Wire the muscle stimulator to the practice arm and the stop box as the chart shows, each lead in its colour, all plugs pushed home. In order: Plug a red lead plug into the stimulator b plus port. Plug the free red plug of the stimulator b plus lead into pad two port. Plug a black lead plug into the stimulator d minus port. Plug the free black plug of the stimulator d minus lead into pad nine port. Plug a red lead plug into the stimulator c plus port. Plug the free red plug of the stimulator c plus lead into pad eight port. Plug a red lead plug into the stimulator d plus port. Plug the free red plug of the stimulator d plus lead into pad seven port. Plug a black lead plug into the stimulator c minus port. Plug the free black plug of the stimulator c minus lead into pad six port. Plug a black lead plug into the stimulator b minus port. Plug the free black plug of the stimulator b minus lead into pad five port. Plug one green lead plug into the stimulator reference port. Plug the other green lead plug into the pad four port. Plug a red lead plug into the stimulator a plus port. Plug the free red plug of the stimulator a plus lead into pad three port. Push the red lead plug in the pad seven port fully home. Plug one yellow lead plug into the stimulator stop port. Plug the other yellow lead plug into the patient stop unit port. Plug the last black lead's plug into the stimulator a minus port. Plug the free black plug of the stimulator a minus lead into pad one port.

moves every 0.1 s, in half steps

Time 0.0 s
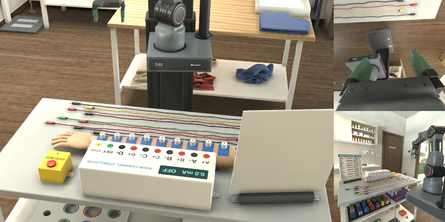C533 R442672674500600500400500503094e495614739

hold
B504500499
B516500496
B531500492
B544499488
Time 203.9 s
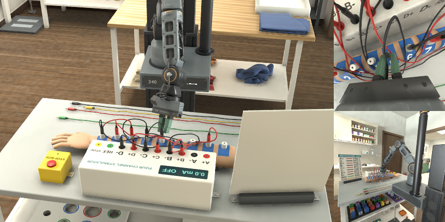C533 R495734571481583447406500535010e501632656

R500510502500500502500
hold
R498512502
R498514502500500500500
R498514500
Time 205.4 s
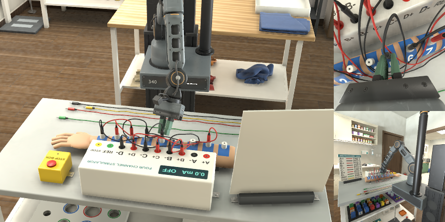C533 R495736570477578442406498535010e502633655

R498514500498502500500
R498516500
R498516500500500502500
R498518500
R498518500502500500500
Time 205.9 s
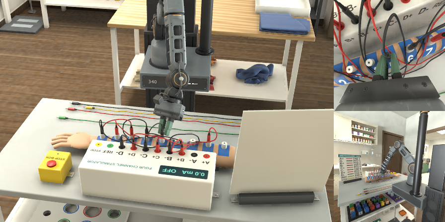C533 R495736570475576439407498536010e503633654

R498518502500500500500
hold
R498518502502500500500
hold
hold
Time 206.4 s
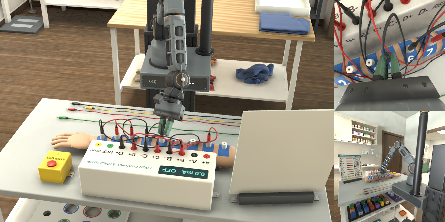C533 R495736570474573437407498536010e503633654

R500502498500500500500
hold
hold
hold
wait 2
R500498498
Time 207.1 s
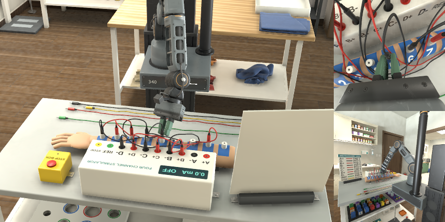C533 R495736570474573437407498536010e503633654

R500496498
hold
hold
hold
R500500500500500500500
hold
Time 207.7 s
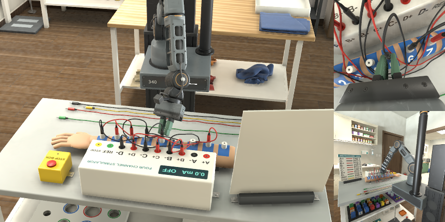C533 R495736570475574438407498536010e503633654

hold
hold
R500500500500500500510
hold
hold
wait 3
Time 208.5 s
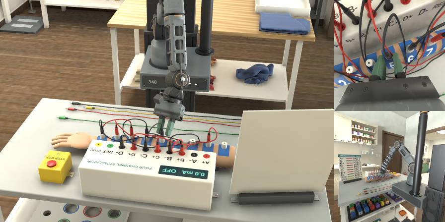C533 R495736570475574438407498536020e503633654

R501490504
R504468511
R505452517502498502500
R502458522507494505500
R498466521512490508500
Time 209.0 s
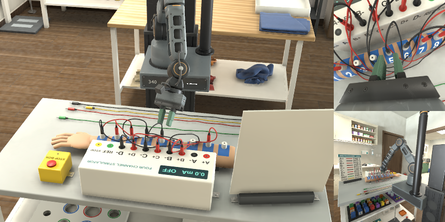C533 R495727574475575439406495533020e503628661

R496470521514490510500
R492472522516490507523
R488478524516488507500
R482480525514488508500
R481482528514490508500
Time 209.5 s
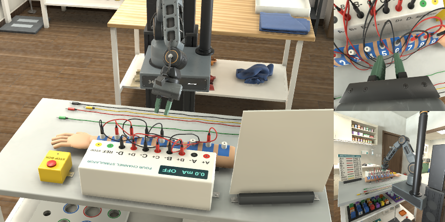C533 R492720581475581447404484522028e501623669

R475484533516488509500
R461484541522484512500
R448486550527480516500
R440494553529480517500
R440500551529480517500
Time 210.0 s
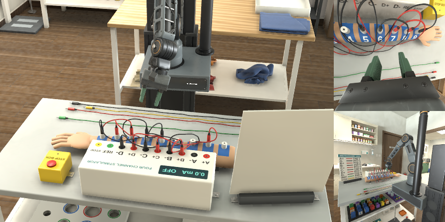C533 R480717593471588462405469501043e498619677

R438504552529478517500
R436506550529478515500
R435506548527480516500
R435508546527480517500
R435508544529478517500
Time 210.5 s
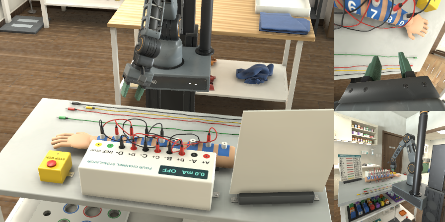C533 R462719607463591479413459473043e494618680

R434510542529478517500
R432512540527480517500
R432512538527480517500
R429514535529480517500
R429514533529478517500
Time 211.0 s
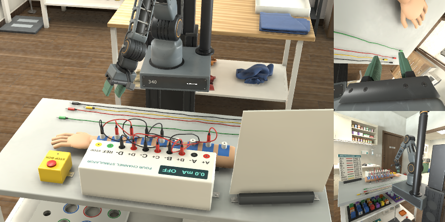C533 R444722617452588495427458446043e489620677

R428516531527478516500
R428516529527480516500
R428518527527480517500
R427518525527478517500
R429520523527478517500
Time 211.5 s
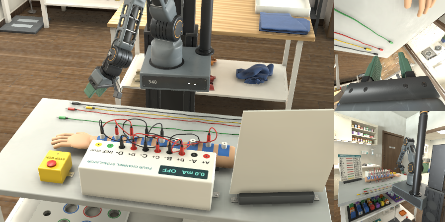C533 R424727625440580506446466423043e481624672

R429522521527480517500
R428522519527480517500
R428524519527478517500
R430528518527478517500
R434534518527478517500
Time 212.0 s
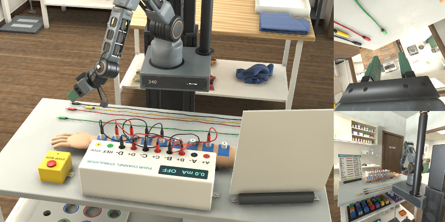C533 R407733630428568513465480408043e471631665

R436538515527478517500
R443542512525480516500
R457544508523482514500
R470542503518486511500
R482536501510492508500
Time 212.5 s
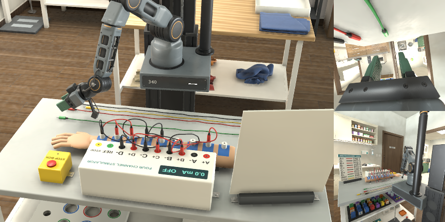C533 R392745634417554514483500401043e460643658

R490526500503496504500
hold
R500502500
hold
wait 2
R500516500500500500474
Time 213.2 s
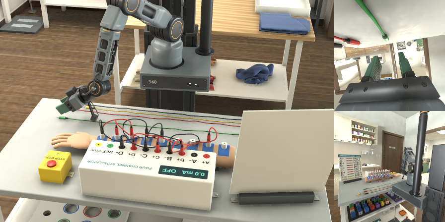C533 R392748634417554513484500401043e458646657

R500532500
R500540500500502500500
R500538500
R500532500
R500524500
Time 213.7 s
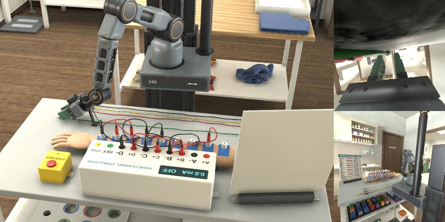C533 R391757634417554514483500401020e455653653

R500512502
hold
R500504500502500500482
hold
hold
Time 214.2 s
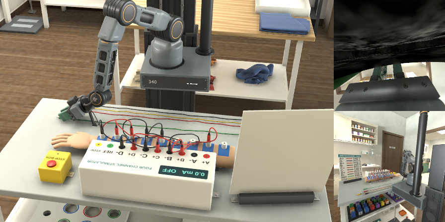C533 R391758634416553514483500401015e455654653

R500504502
hold
hold
hold
hold
R510482500500502498500
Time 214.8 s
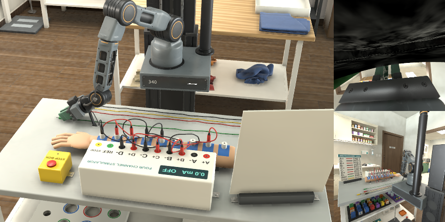C533 R392758633416553514483500401010e455654653

R522460498495504495500
R532440494488510490500
R537434493481516483500
R539434489476520480500
R542434486476520480500
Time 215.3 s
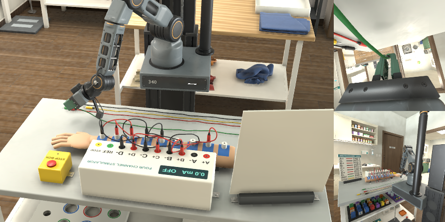C533 R400744632425564515472490404010e464639660

R546438482476520480500
R547438478476520478500
R548440475476520478500
R550444473476520480500
R554446470476522480500
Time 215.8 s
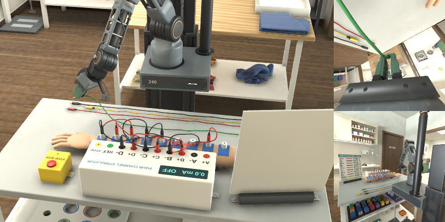C533 R412729627439578511455477414010e475627670

R555448466476522478500
R554450462476520478500
R554454458476520480500
R555456454476520478500
R554462448476520478500
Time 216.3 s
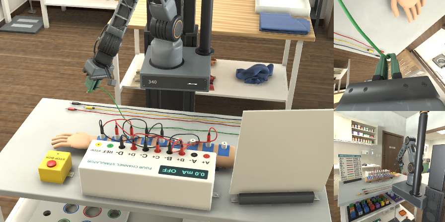C533 R428714616458591501433470433010e482621677

R548466441476520480500
R545470435476520480500
R540476428476520478500
R535482425476520478500
R531488423476520480500
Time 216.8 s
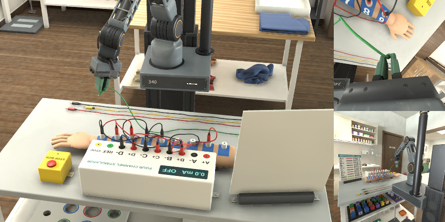C533 R440707598476596487416472453010e484622674

R530492419474520480500
R526496418474520478500
R520500417476520478500
R518504416474520480500
R518508416474520480500
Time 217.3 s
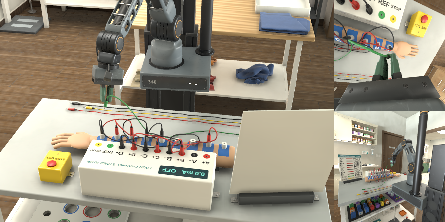C533 R446706576490594468405481476010e482627665

R518514418474520480500
R516522420474520480500
R515534426476520480500
R511542437476518480500
R506550454481514487500
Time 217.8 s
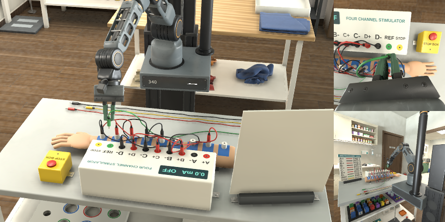C533 R450712558498587451400495495010e479636654

R503550471489508494500
R502538486495502497500
R501526494
R500512498
hold
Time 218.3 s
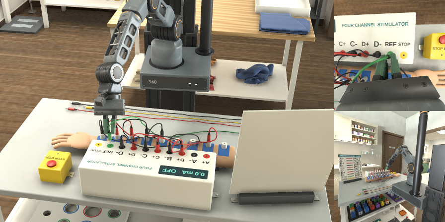C533 R451722552500583445400500500010e478641650

hold
hold
hold
hold
hold
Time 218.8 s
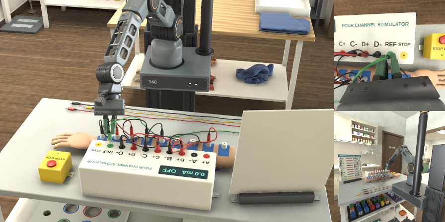C533 R451722552500583445400500500010e478641650

hold
hold
R500506500
R498510500
R498512502
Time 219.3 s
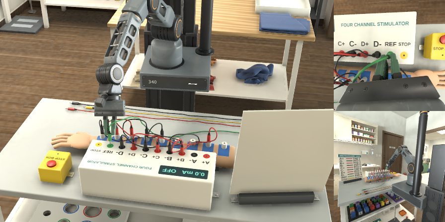C533 R451723552500583445400500500010e477642650

R498512502
R500512500
R500512500
R500512500
R500512500
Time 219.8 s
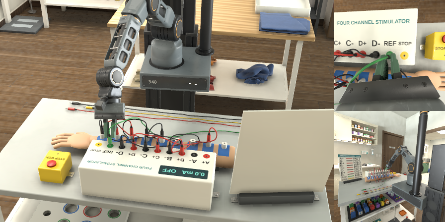C533 R451726552500583444400500500010e477643649

R500514500
R500516500
R500518500
R500520502
R500522502
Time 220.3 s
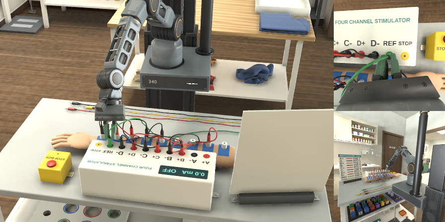C533 R451727552500583444400500500010e477644648

R500526502
R500528502
R500526502
R500532502
R500534502
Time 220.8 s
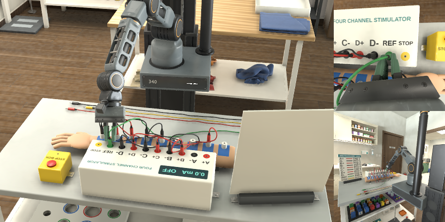C533 R451729552500582443400499500011e477644648

R500500498502500500500
R500500500504500499500
hold
hold
hold
hold
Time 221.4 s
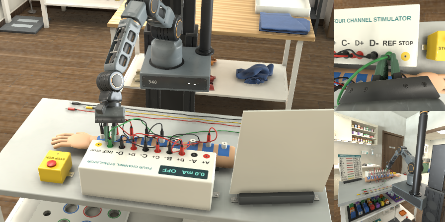C533 R451729552500583444400500500010e477644648

R498500502502500502500
hold
R500500502502500500500
hold
hold
R500502502500500500510
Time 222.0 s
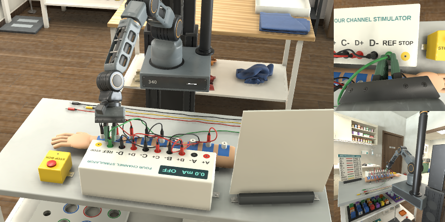C533 R451729552500583445400500500010e477644648

hold
hold
hold
R498500500
hold
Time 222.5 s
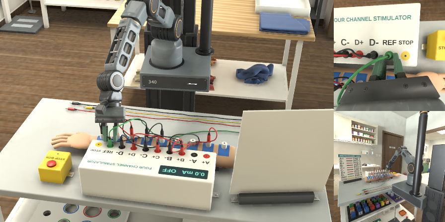C533 R451729552500583445400500500020e477644648

R499488506
R501466516
R510446531505506495500
R520438545514514485500
R536444557519520478500
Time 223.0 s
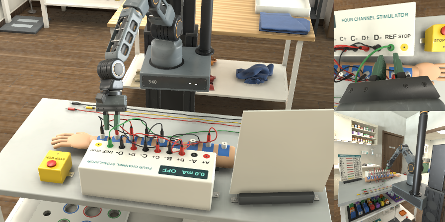C533 R453720559501586449400505505020e479637654

R552458562518522476500
R566472563520522476523
R572484562520522476500
R576494562521522478500
R576498562521522478500
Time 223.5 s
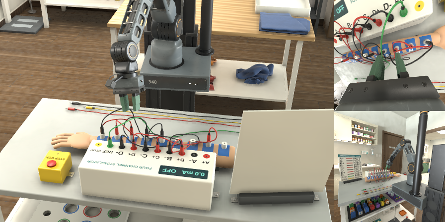C533 R470713575511592463406522527033e486626665

R578502561520522476500
R577504557520522476500
R579504557522522476500
R579504557520522476500
R579506557520522476500
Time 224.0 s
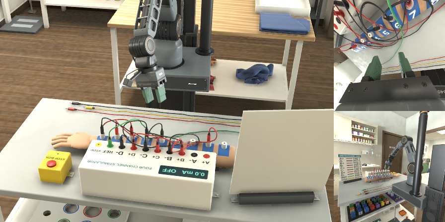C533 R491713591525594476421534551043e492621673

R583506554520522476500
R586508550520522476500
R585510544520522476500
R588514539520522476500
R589516533520522476500
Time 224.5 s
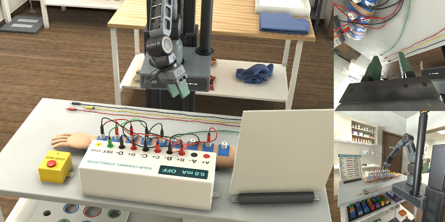C533 R514716604541590486442538572043e497619678

R590518527520522476500
R591520521520522476500
R594524514518522476500
R593524508518522476500
R592526504520524476500
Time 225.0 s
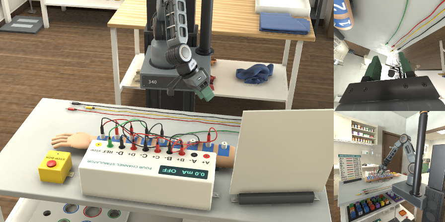C533 R538722609557582491466533588043e503621673

R591528498518524476500
R590530494518522476500
R590530492518522476500
R590534492518522476500
R586536493518524476500
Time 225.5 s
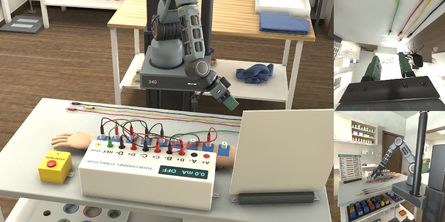C533 R563730608571570492491521597043e512629662

R584542491520524476500
R579548490518522476500
R568552492516522477500
R552552493515520479500
R535546494510514486500
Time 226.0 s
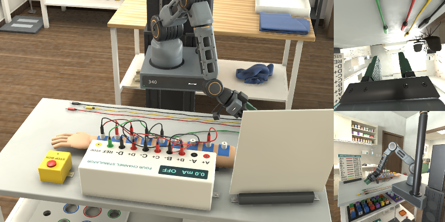C533 R582742606582555487514503599043e524642652

R520538497505508493500
R510526498
hold
hold
hold
hold
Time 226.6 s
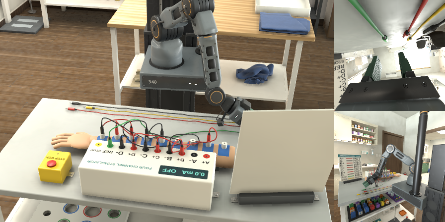C533 R585748606584553485517500598043e527647649

hold
R502514498500502500474
R504530497500504500500
R502538498
R500538500500504500500
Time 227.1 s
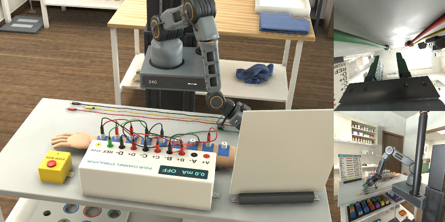C533 R586753605583553484519500598034e528651646

R500532500
R500522500
R500510500
hold
R500502500
R500502500500500500482
hold
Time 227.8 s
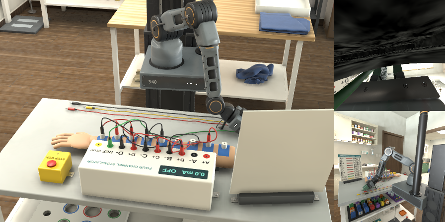C533 R586758605583553482520501598017e529654645

hold
hold
hold
hold
hold
hold
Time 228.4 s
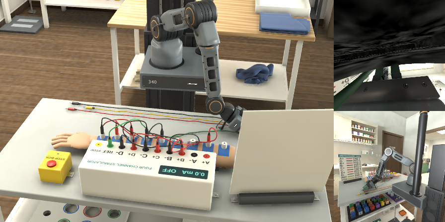C533 R586758605583553482520501598010e529654645

R490482504500498502500
R481460505499496504500
R472446503492490514500
R468446504488484522500
R466444502484480527500
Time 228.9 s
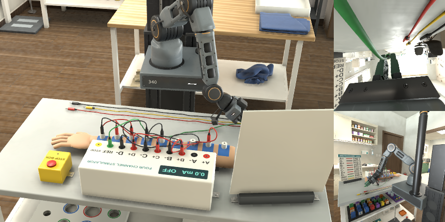C533 R579747606578561486511509599010e524644650

R464446500484478527500
R461448499486478527500
R459450497486480527500
R456450494485480529500
R454452492485480529500
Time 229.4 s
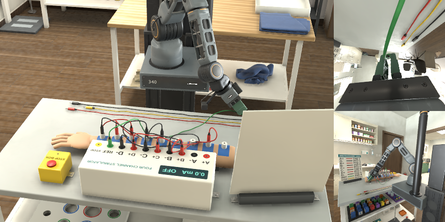C533 R568733606562578489488523597010e517631661

R451456488484480527500
R447458487484480527500
R445460485485480529500
R444464483485478529500
R444466479484478527500
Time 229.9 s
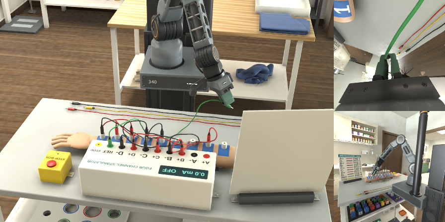C533 R554722602542590487463530588010e512624669

R443468478484480527500
R441472476485480529500
R441474474485480529500
R440476472485480529500
R441478468484480527500
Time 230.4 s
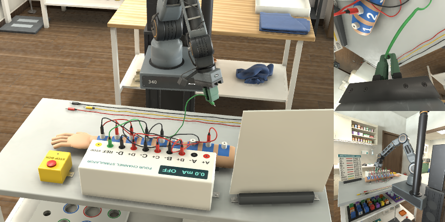C533 R538715595521596480440529574010e508621673

R441480464484480527500
R442486461485480529500
R444490457485480529500
R445494455484480527500
R447500452484480527500
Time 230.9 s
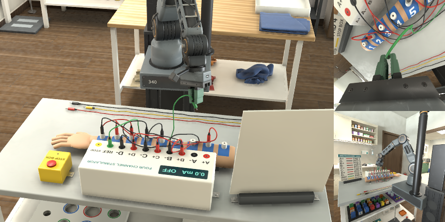C533 R522712584502595468421521557010e506622672

R449506452484480527500
R453514451483480527500
R455520453483480527500
R460532458485480529500
R469542463486480527500
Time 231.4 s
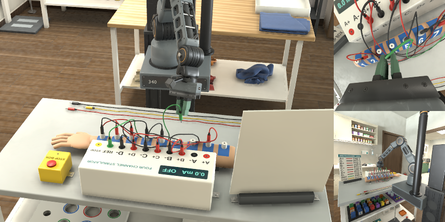C533 R510718572485587454408505539010e506626665

R483548473489486518500
R491548481494492509500
R496538490
R497524494498500500500
R498512498
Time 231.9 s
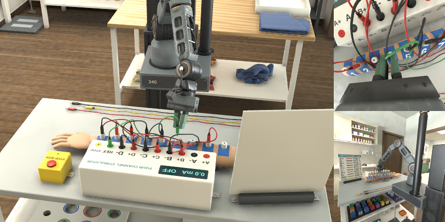C533 R508727568482584449406501534010e507631658

hold
hold
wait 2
R500502500
R500506500
R500510502
